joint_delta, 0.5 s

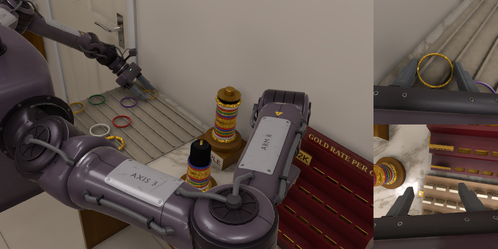R joints 126 76 -125 109 -72 12 112, 474 -344 168, 19 20 -96, 21 -97 -15, 78. L joints 82 56 -121 64 -7 40 -112, 629 332 24, 42 -64 -64, -83 -55 0, 64. Torso joints 758. Base. Camera -62 -659 797, 54 59 -61, 76 -65 5

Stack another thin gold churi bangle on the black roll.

R501501500501499500500500 L608545451621464446518498 B500500500
